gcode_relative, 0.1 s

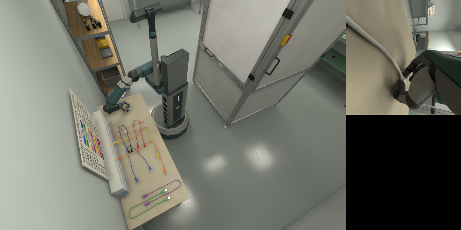R 21 474 2, -47 -48 -74, 68 -73 5, 3, tips 18 33 106, 19 59 107, 7 43 72. Base. Camera -930 722 1283, 41 -35 -84, -64 -77 1

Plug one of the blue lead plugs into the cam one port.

G91 G1 X0.0 Y0.0 Z0.0 A0.0 B0.0 C0.0 S0.4
M100 (middle) 0.0 0.0 -1.2
